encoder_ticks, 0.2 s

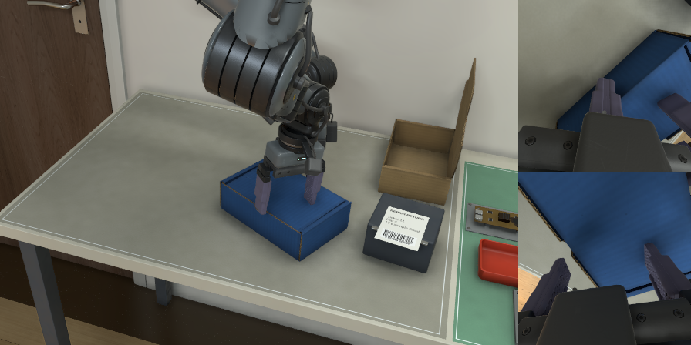R joints -22 0 -43 79 24 -64 -67, 133 -14 882, -9 2 -100, 99 -7 -9, 94. L joints -3 13 -41 71 -32 -49 33, 240 50 863, -7 -23 -97, -59 -78 23, 0. Torso joints 762. Base. Camera -357 -735 1540, 42 71 -57, 87 -49 3
1797,2051,1562,2952,2321,1322,1290,94,2019,2195,1582,2853,1680,1491,2420,0,762,0,0,2048

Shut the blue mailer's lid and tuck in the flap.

1796,2047,1571,2949,2310,1312,1287,94,2018,2195,1583,2855,1678,1490,2421,0,762,0,0,2048
